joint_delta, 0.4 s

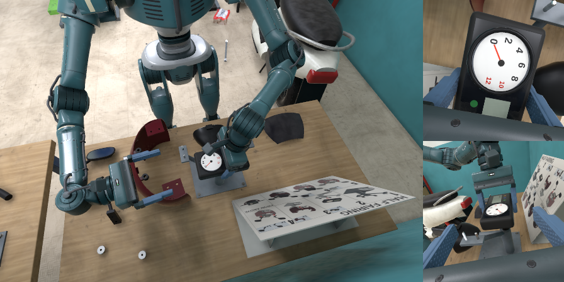R joints 43 28 -27 56 -58 91 -89, 533 -152 268, -9 99 -11, 100 9 0, 110. L joints 61 15 -63 74 -112 88 -43, 522 22 191, -2 -26 -97, -100 6 0, 85. Torso joints 481. Base. Camera 749 -83 786, -45 15 -88, 29 96 1

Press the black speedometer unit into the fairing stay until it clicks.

R502499499495500501498500 L491497494486495485489490
